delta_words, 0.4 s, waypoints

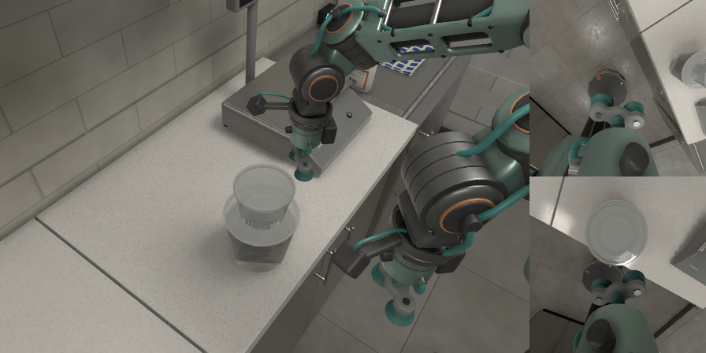R 93 553 552, -1 100 0, -15 0 99, 40. L 173 457 251, 0 100 0, -16 0 99, 40. Camera 830, 4 73 69, 100 -5 0

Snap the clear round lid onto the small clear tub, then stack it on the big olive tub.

done
